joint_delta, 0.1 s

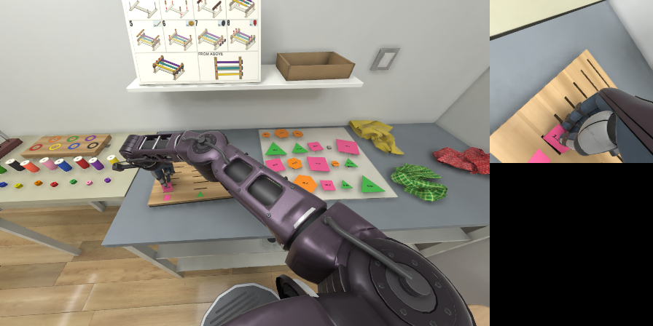R joints 85 -7 -108 40 -96 74 -113, 587 57 53, -39 3 -92, 87 -30 -38, 0, tips 14 37 104, 20 49 106, 5 49 105, -8 35 50, -18 34 46. Torso joints 640. Base. Head -28 47. Camera 122 -38 561, 60 -32 -73, -47 -88 0

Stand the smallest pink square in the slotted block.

R506534504645373508643500t501504499i500497499m501498499r500500499l500500500 B500500500 E500500
